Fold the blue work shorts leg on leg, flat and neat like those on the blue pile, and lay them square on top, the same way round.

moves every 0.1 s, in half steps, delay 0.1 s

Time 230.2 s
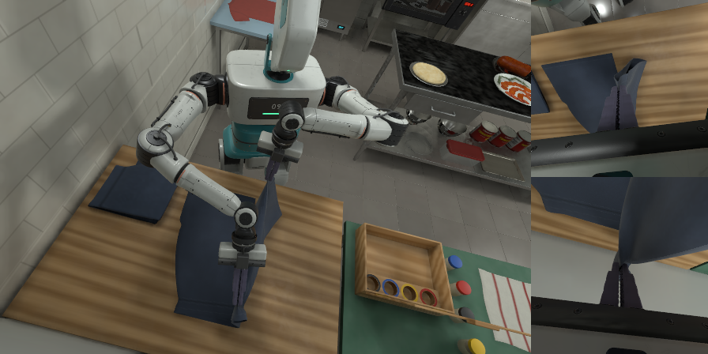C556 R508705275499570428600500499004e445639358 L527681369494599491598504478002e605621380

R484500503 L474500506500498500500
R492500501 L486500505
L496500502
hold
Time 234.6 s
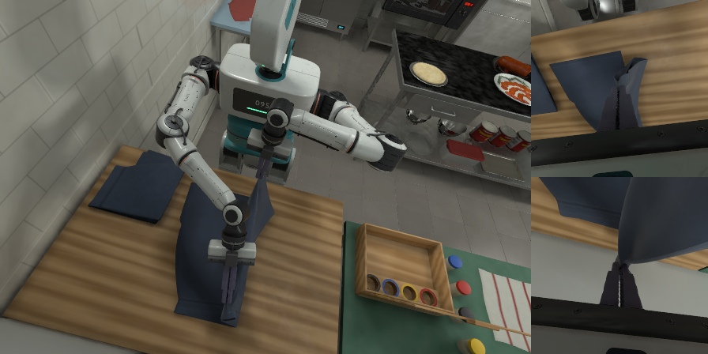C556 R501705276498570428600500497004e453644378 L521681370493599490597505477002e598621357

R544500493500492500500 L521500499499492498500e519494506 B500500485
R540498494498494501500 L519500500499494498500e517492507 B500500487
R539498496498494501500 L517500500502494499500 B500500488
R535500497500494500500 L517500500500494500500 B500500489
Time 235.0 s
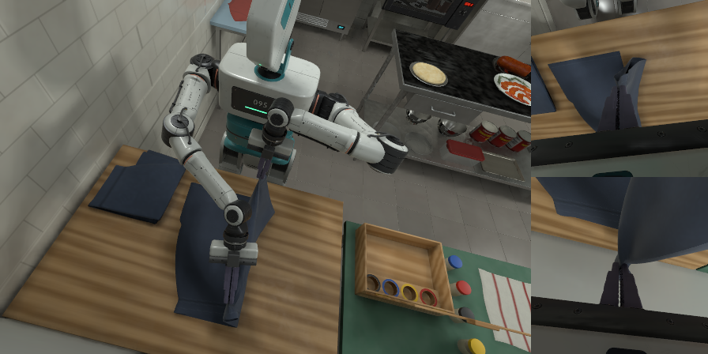C556 R503705276498569428600500498004e456646381 L521681370493599490597504478002e598620355

R529502497 L514500499500494500500 B500500491
R526500496500496500500 L513498499500496500500 B500500493
R524498497500496500500 L511500500500496500500 B500500495
R518500497500496500500 L509500501 B500500497
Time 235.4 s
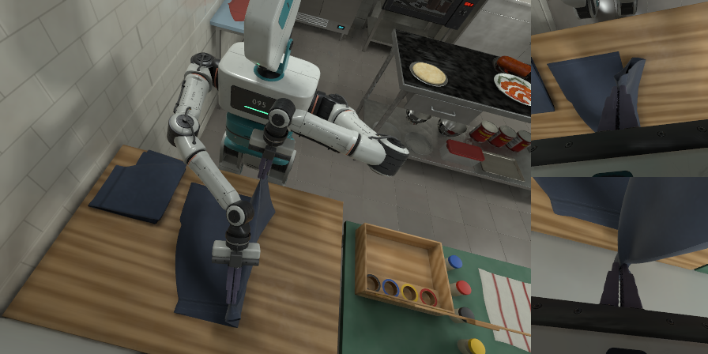C556 R505705275499570428600500498004e460646382 L523681370494599490598504479002e598621354

R513500499 L506500500500498500500
R511500500500498500500 L504498500
R508498499
R504500498 L501500502500498500500
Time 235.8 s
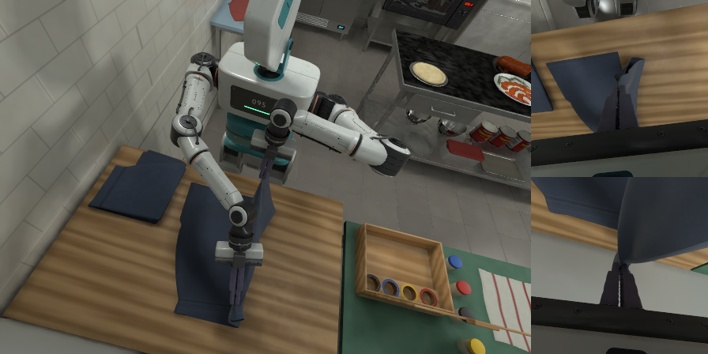C556 R507705275500570428600500500004e461647382 L523681370494599490598504479002e599621354

R502500499 L503500501
hold
L500500500
hold
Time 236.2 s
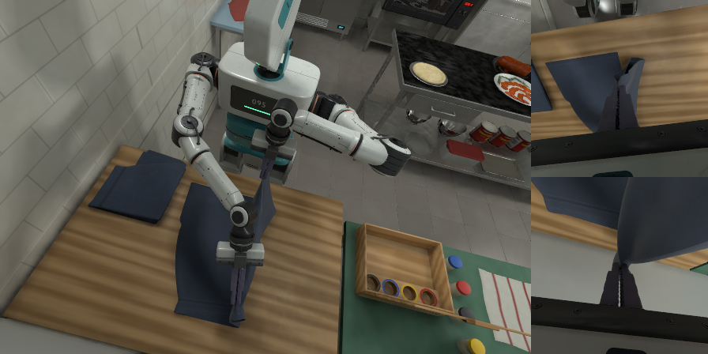C556 R508705275500570428600500500004e462647382 L524681370494599490598504480002e599621354

hold
hold
R500500500
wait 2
R496500502 L493500503
R490500502497500499500 L484502504499502498500
R486500502 L476502506497502499500
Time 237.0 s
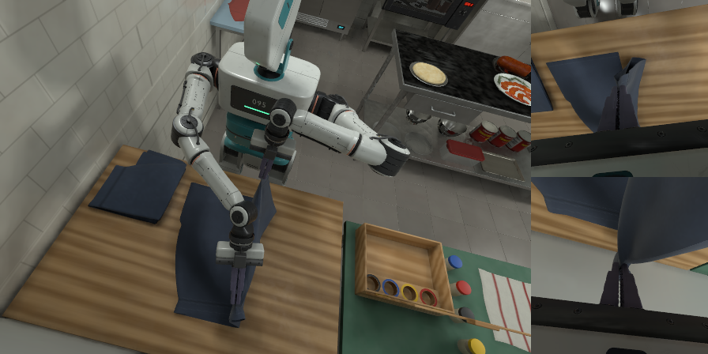C556 R507705275500569428600500500004e460647382 L522681370494599490598504479002e597620353

R484500502 L472502505
R480500504 L468504507
R478502505 L463506509
R474504506 L457510511499498503500
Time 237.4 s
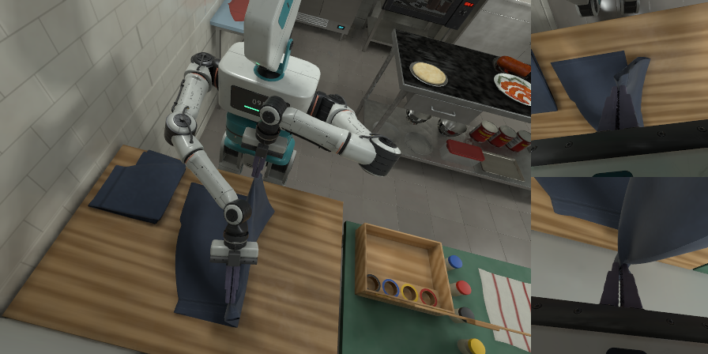C556 R502706276500569428600500500004e455646382 L515682372494599489598503479002e589619352

R472506505 L453512513
R470508506500498500500 L449514513498498501500
R470510506 L447518513498498501500
R468512507 L445522514e445498503
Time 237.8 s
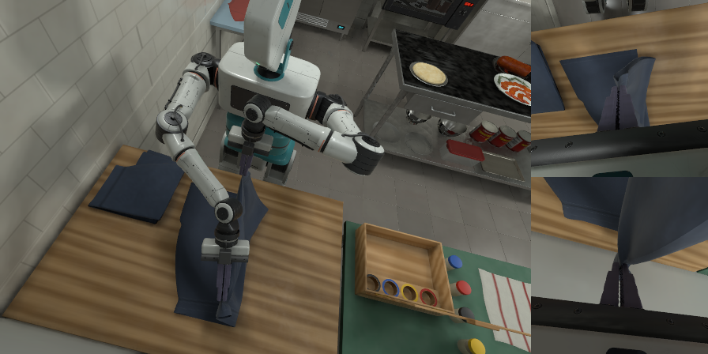C556 R496707277501569428600500500004e449646383 L504686375494599488598504481002e576619352

R468514507 L445526514499498503500
R468514507 L445530514497498503500
R468516507500498500500 L444534512
R467520505 L446538512499498503500
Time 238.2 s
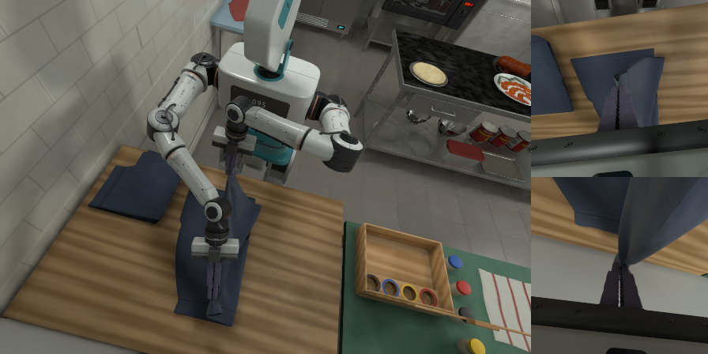C556 R488711279501569428600500501004e442647385 L491692378493599486598504482002e563621353

R470524506 L449542513497498503500
R474524504500498500500 L452546514
R474524504 L455548512499498503500
R476528504 L459550511499498503500
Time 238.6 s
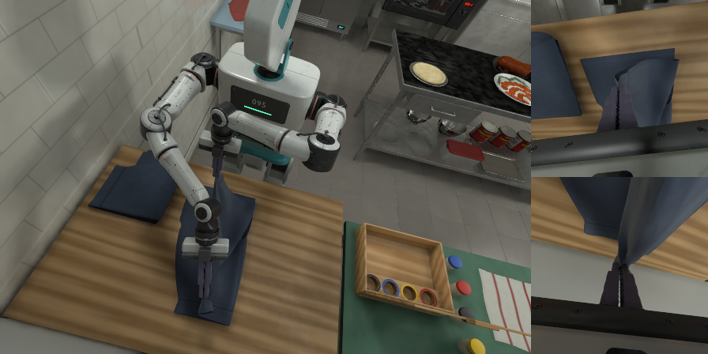C556 R482716280502569428600500502004e437649387 L480703380492598485598505483002e551625355

R478530505 L463552509498498501500
R482528503500498500500 L469554509498498501500
R484528502 L473552509497498503500
R488528503 L479550507
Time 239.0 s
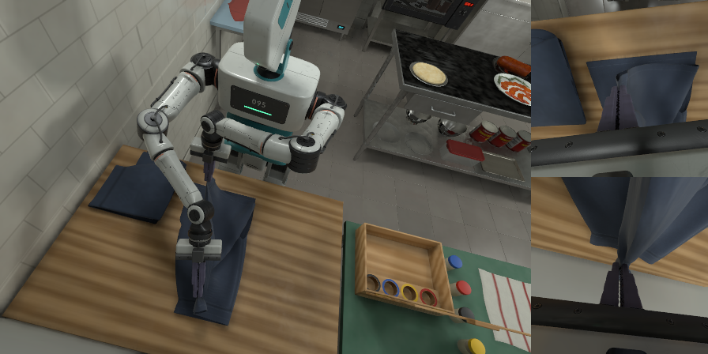C556 R477723281502569428600500503004e434653388 L473716382492598482599506485002e542632358

R490526502 L483550505499498503500
R492526501 L486548504
R494526500 L489544505
R496522500500498500500 L491540504498500501500
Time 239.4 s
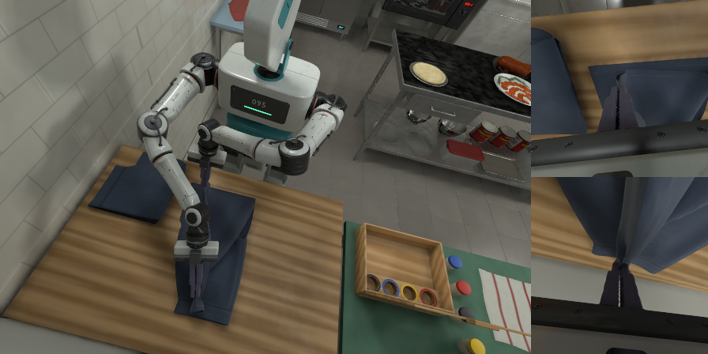C556 R476729282502569428600500503004e434656388 L470726383491598482599506486002e538638359

R498520501 L494538502498498501500
R498518501 L496532502
R497516499 L498528501
R499514498 L500522500
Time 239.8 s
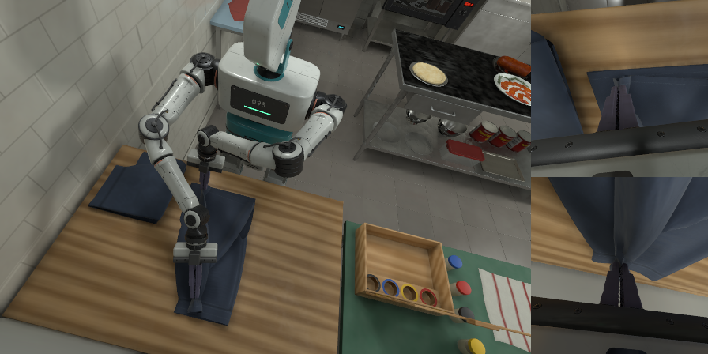C556 R475733282503569428600500504004e434658388 L469733383491598481599506486002e536642360

R500510500 L500518500498500501500
R502506499 L500510500
hold
hold
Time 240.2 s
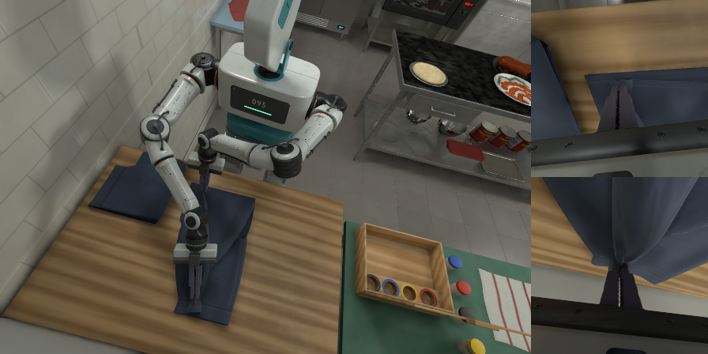C556 R475734282503569428600500504004e435659388 L469736383491597480599507486002e535643360

R500500500 L500500500
R500500500500500500526
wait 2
R500500500
hold
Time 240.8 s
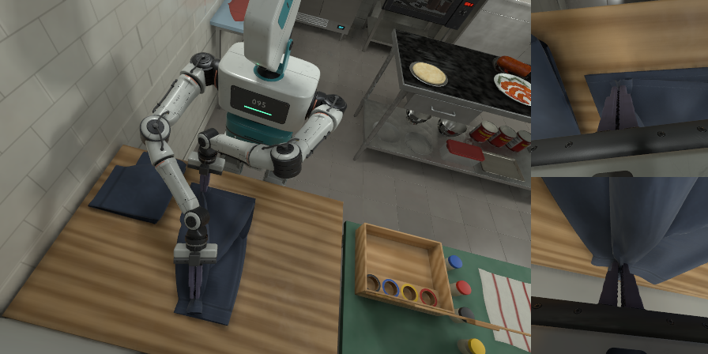C556 R475734282503569428600500504027e435659388 L469736383491598480599507486002e535643360

hold
hold
R498502501
R496502500
R494502500
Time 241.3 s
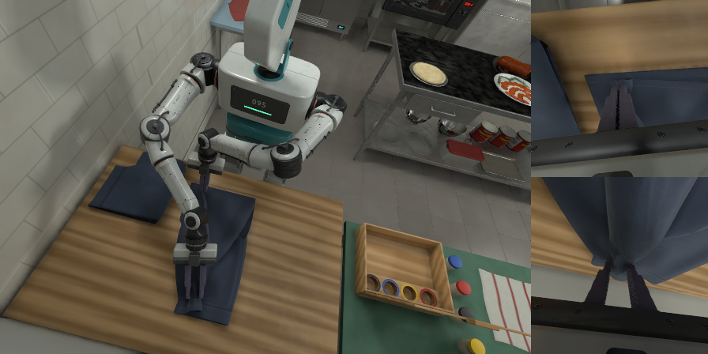C556 R475734282503569428600500504030e434659389 L469736383491598480599507486002e535643360

R489502500500502500500
R486502502 L501500502
R479502502501502502500 L500502506
R477502501501502502500 L502502510
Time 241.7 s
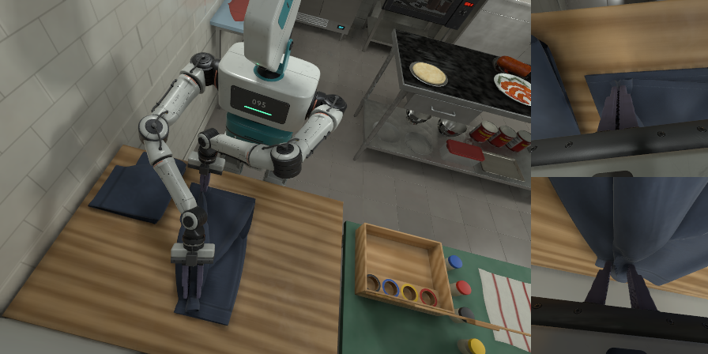C556 R472735282502569428600500503030e433659389 L469736384491598480599507486002e535643360

R474502500500502500500 L503502512
R474502500500502500500 L502502510
R475502502500502500500 L500502506502498499518
R475500502500504500500
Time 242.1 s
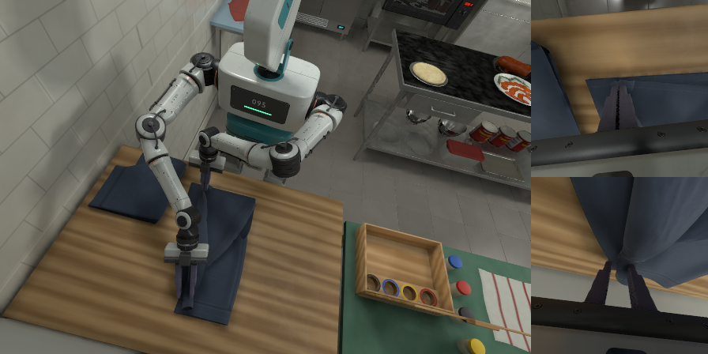C556 R466735282500569428600500501030e430659390 L469736386491598480599507487002e534643361

R475500502500504500500 L499500503500500500500
R475500502500504500500 L499502503
R473500503500506500500 L496502502
R473500503 L494500500502500504500
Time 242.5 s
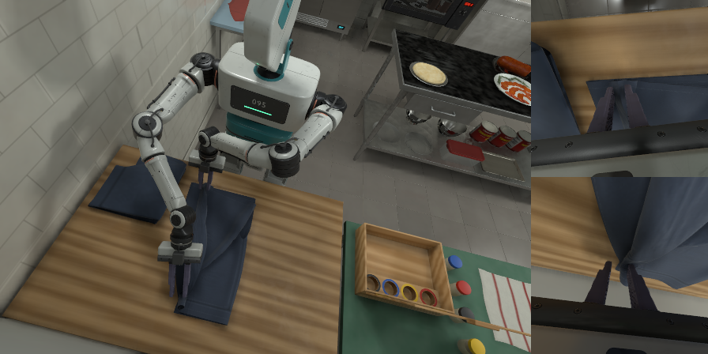C556 R460735283498569428600500497030e428659392 L469736386491598480599507487020e534644361

R473500503500504500500 L490500502502500506500
R473500503500506500500 L486500502505500507500
R474498504 L481500501505500507500
R473496509502504499500 L479500502503500507500
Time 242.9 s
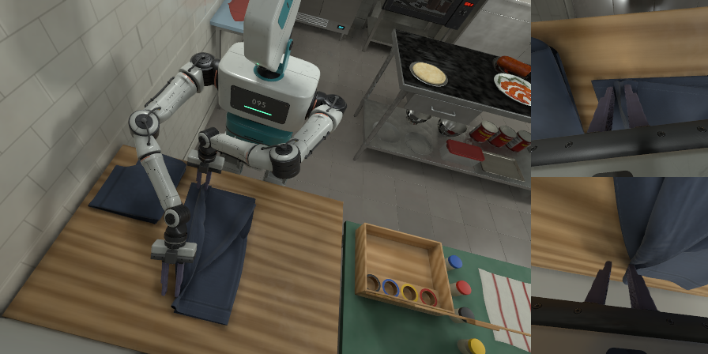C556 R454735284496569428600500494030e425659393 L466736386486598483598511487020e535645360

R472492512504504500500 L476500506503500507500
R475482517504504500500 L476500506503500507500
R476474521504506500500 L476500504503500507500
R476468525506506500500 L476500506503500507500
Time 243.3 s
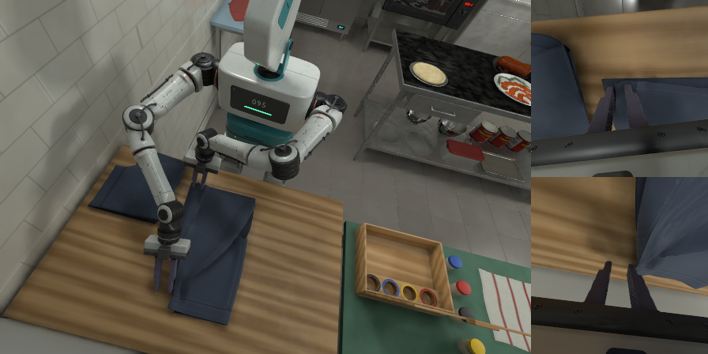C556 R448731287493572431600501490030e420655396 L461736387481597485598517487020e534646361

R478466526506504498500 L474500506505500507500
R481468527504504498500 L474498506505500507500
R481472527504504500500 L475498508503502507500
R482474529508504499500 L479498507503502507500
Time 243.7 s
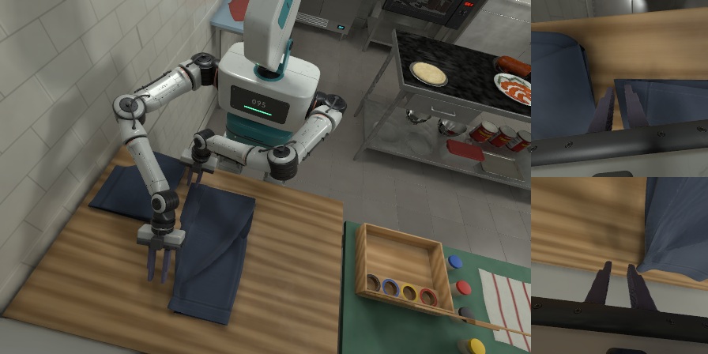C556 R444724293491574433599500487030e414649400 L455736389476596488597523487020e533648362

R483476531510502498500 L484498504503500507500
R485478532513502499500 L492486501502500506500
R484478535513502499500 L499472498501502502500
R485474537510502498500 L504460494500502500500
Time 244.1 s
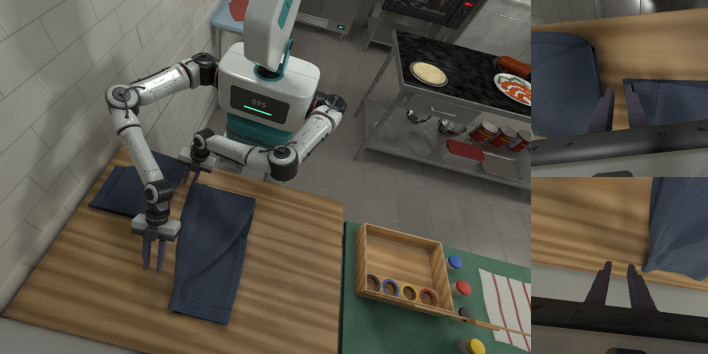C556 R440719301491579440599500485030e410644404 L453733389472596490596526487020e534647361

R483476537512504497500 L508454492500502500500
R486476538512502497500 L514456492500504496500
R488476540513502499500 L527464487501504493500
R488478540513502499500 L541468485501502493500
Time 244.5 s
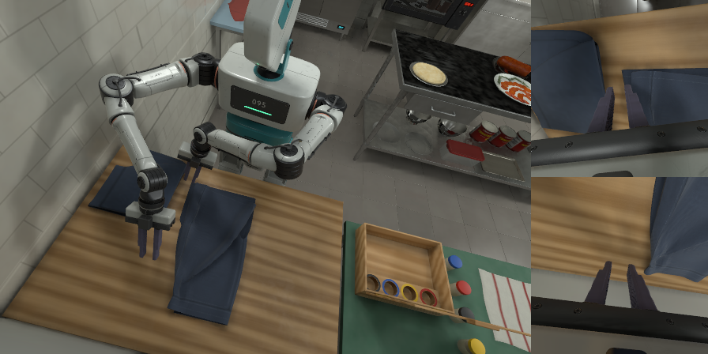C556 R436713311491585448599500483030e406639408 L458723387475596491596523485020e538641359

R489478537510502498500 L557468481501502491500
R491480536512502497500 L569470478502504490500
R491482536512504497500 L577474477502504490500
R494488533513502499500 L582476474501504491500e566474477
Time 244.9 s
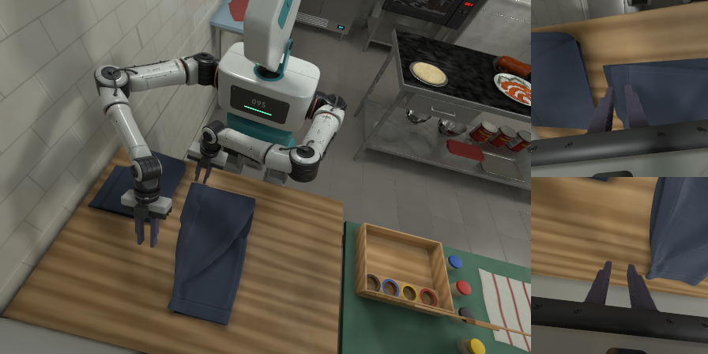C556 R435709318492589455598500482030e403636413 L471717382480598493597518483020e550636353

R495490530513502499500 L583480476501502491500e566474481
R498492527510502498500 L581486477502502488500e563482485
R501496523510502498500 L578492478502502488500e560488488
R502498521510502498500 L570496480501502493500
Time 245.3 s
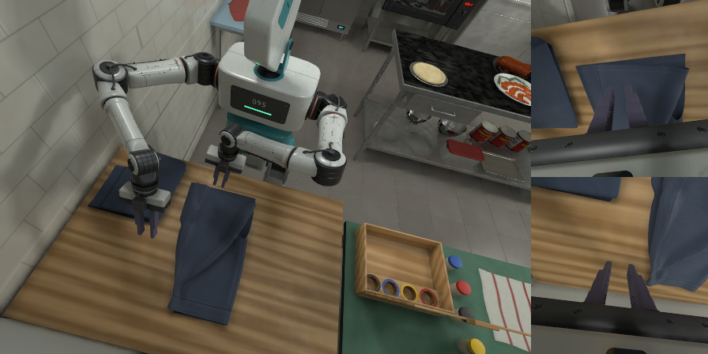C556 R434707324492592462598500480030e402634414 L489713377487599494597512481020e565632349

R503498518508502499500 L566500481502502495500
R502500516506500500500 L564502482504500494500
R504502516506500500500 L562502483503500492500
R502502514508500499500 L563500485
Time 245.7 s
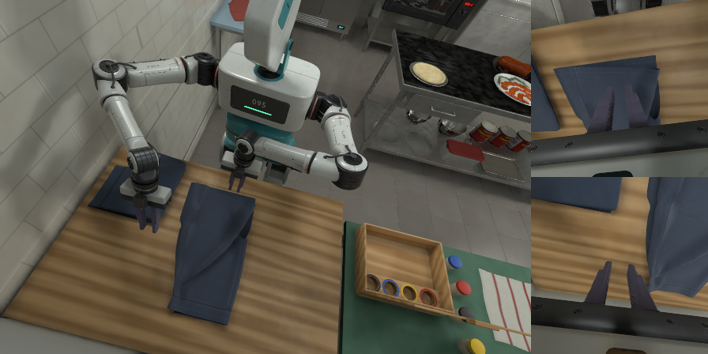C556 R435707328493594467598500480030e402633414 L504713373491599496598508480020e578632348

R504500514508500499500 L563500485502500495500
R504500514506500498500 L562502483502500495500
R504502514506500498500 L560502484502500495500
R501502513506500500500 L561500485502500495500e557494511
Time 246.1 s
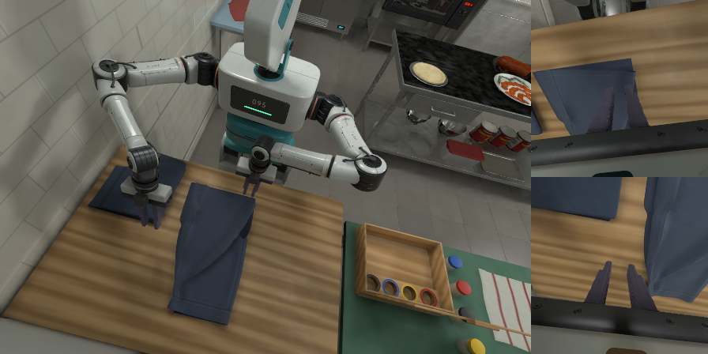C556 R436707331494596472598500480030e402633415 L518713370494600498598506480020e592633349

R503502512506500500500 L561500485502500495500
R502502510506500500500 L561500485502500495500
R501502508508500499500 L561500485502500495500
R501500508507500497500 L559500486501500493500
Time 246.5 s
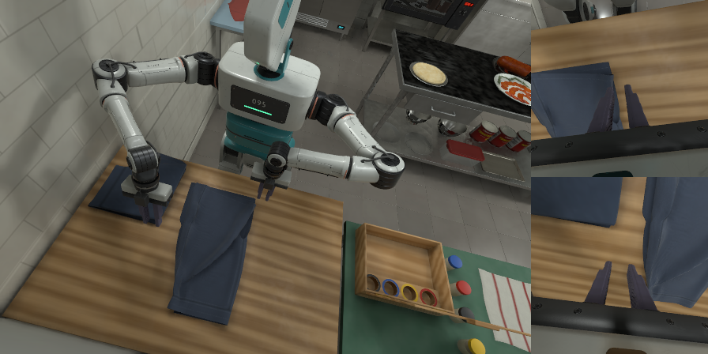C556 R436707333495597477598500480030e403633414 L531713366497600499598503480020e606633353

R501500508506500498500 L557500487502500495500
L536500492503500497500
L512502497501500497500
L500502500
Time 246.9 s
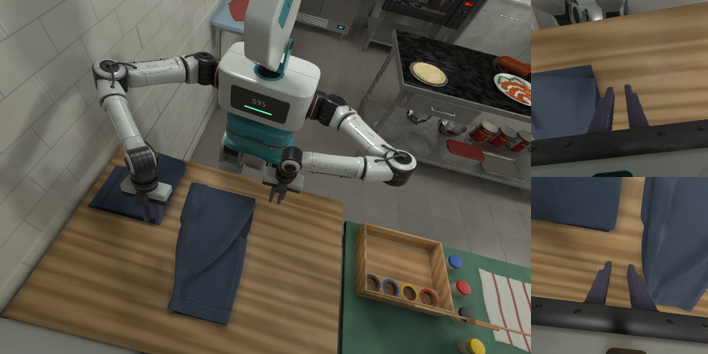C556 R436707334496598480598500480030e403633414 L539714365499600501598501480020e613634356

hold
R503500501501500502490
R512502508503500501500
R521504519
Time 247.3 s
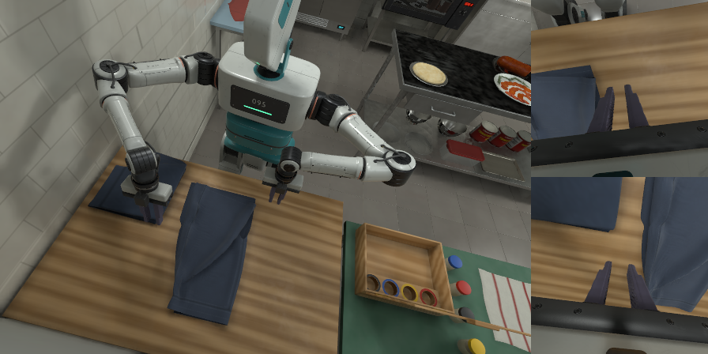C556 R437707335495598481598501480026e403633413 L539714365500600501598500480020e613634355

R529506529504500498500
R534508534506500498500e504492498
R539512536506500498500
R541516537506500500500
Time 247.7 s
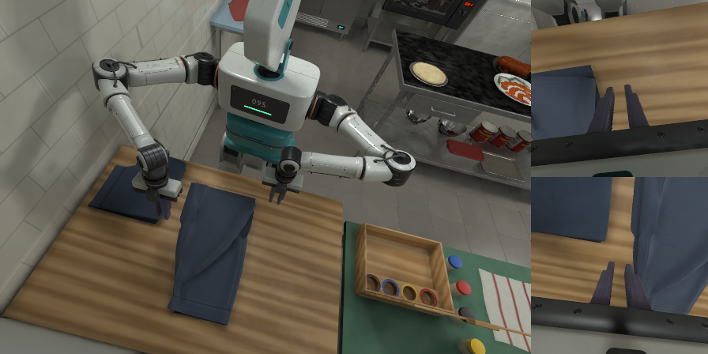C556 R446710343496599484598500480020e403632413 L539714365500600501598500480020e613634355

R544520538506500500500
R545524540506500498500
R545528540507500497500
R542530539508500499500
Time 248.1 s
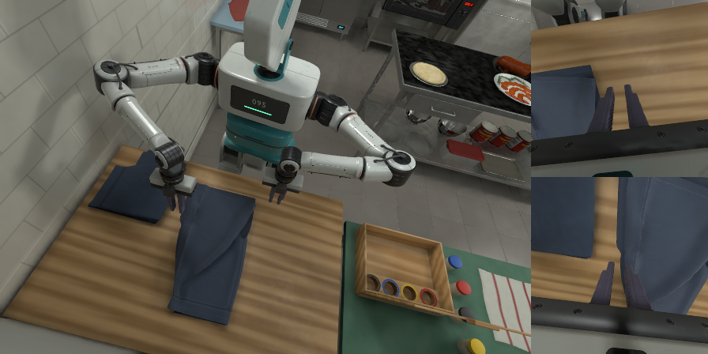C556 R454715351497599488598500480020e405633411 L539714365500600501598500480020e613634355

R541532537508500499500
R541534535507500497500
R538536534506500498500
R535534531506500500500
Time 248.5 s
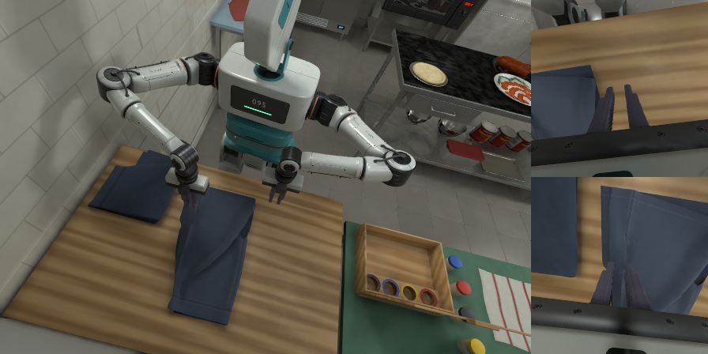C556 R463722359498600493598500479020e407636408 L539714365500600501598500480020e613634355

R532534526506500500500e518508480
R529538523506500498500
R524538520506500498500
R520538518506500498500 L500500500
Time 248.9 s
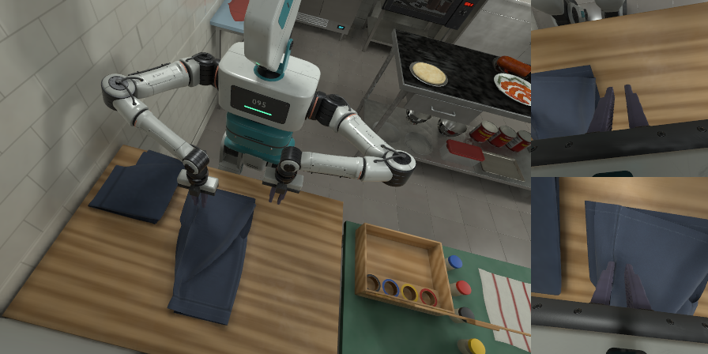C556 R470730364499600498598501479020e410639404 L539714365500600501598500480020e613634355

R517534515
R514530512502500499500
R509518507
hold
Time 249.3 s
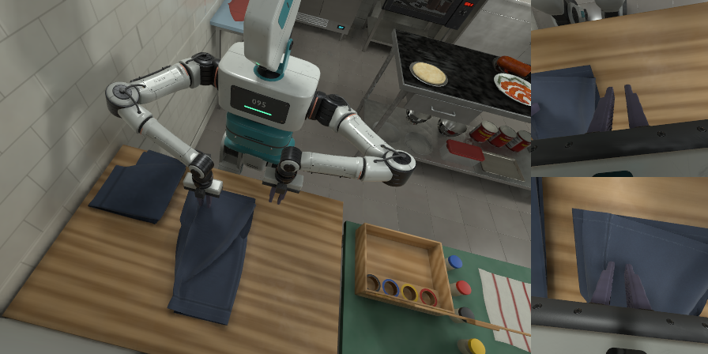C556 R473737367499600500598501479020e412643402 L539714365500600501598500480020e613634356

hold
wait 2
R499502498502498499500
hold
hold
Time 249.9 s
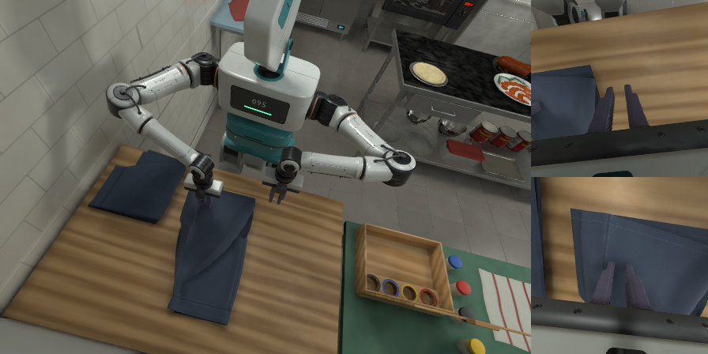C556 R473737367500600501598500480020e412643402 L539714365500600501598500480020e613634356

R500502500
hold
R500504500
R498504501
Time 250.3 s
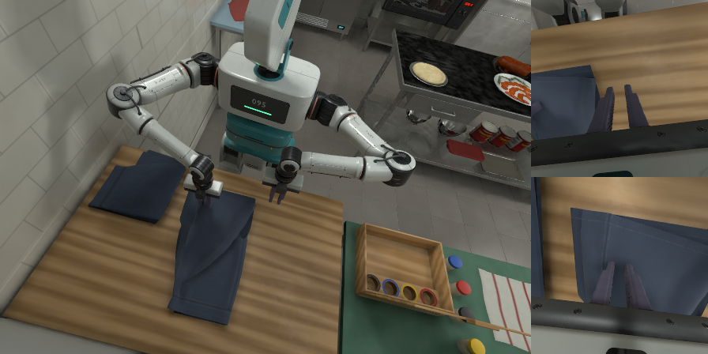C556 R473738367500600501598500480020e412643402 L539714365500600501598500480020e613634356

R494504502
R490504502
R486504502
R482502503
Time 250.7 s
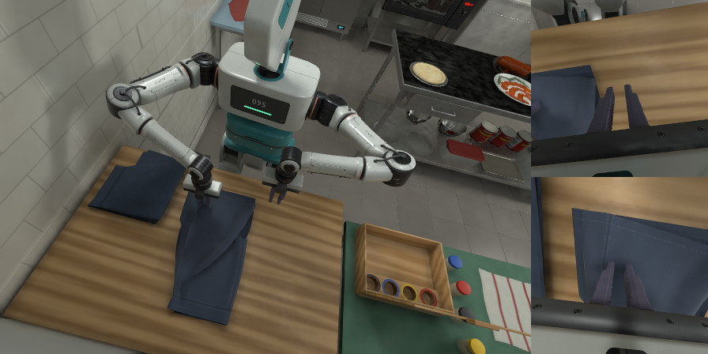C556 R471738367500600501598500480020e411644403 L539714365500600501598500480020e613634356

R478502505
R476504506
R476504506
R476504506
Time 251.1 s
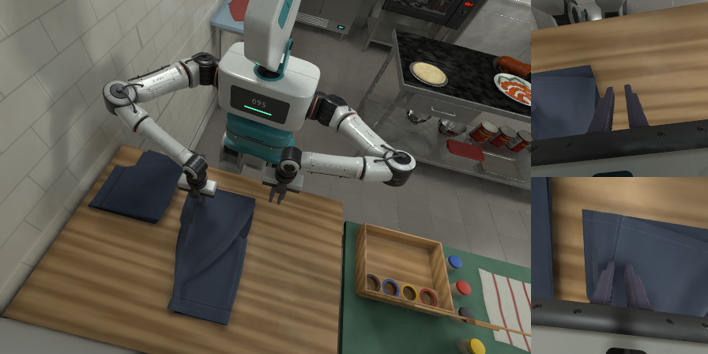C556 R466739368500600501598500480020e407644406 L539714365500600501598500480020e613634356

R476504506
R476504504
R477504503500500500500
R480502504
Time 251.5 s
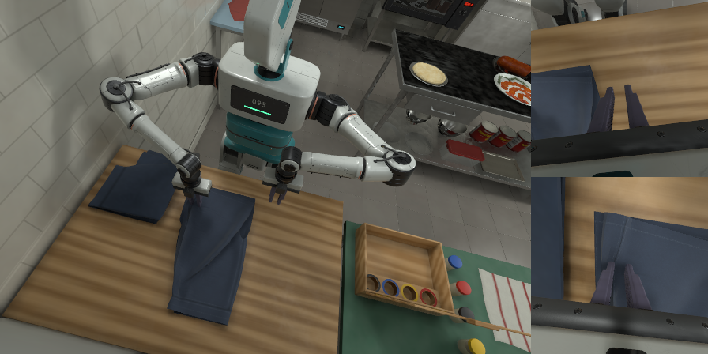C556 R461739369500600500598500480020e404644410 L539714365500600501598500480020e613634356

R486502504
hold
hold
hold
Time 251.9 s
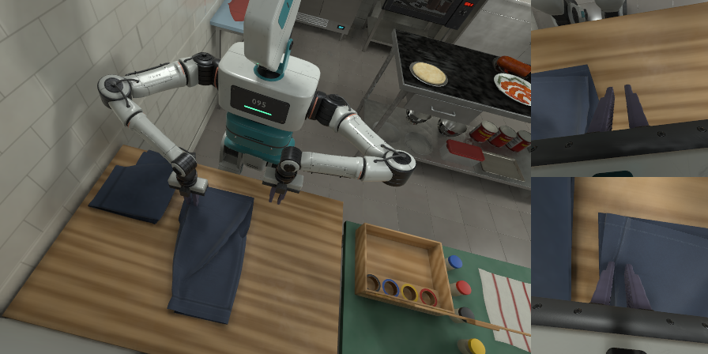C556 R459739369500600500598500480020e403644411 L539714365500600501598500480020e613634356

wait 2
L494500492500494500510
L487500484500486500500
L483500479500480500500
L480500478500478500500
